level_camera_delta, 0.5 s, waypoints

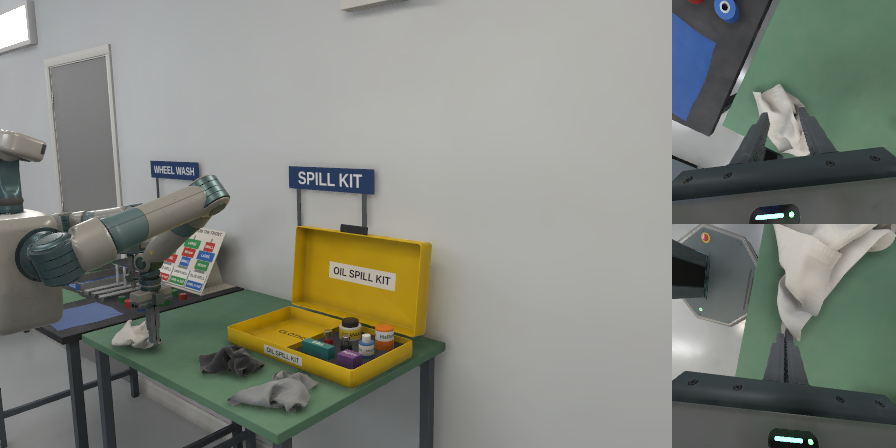R -598 646 1722, 0 100 0, 56 0 83, 2. L -711 530 1960, 0 100 0, 100 0 -5, 51. Base. Camera 697, 0 16 99, 100 1 0

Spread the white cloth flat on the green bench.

R509499498500487500498 L500505491500498500500 B500500500
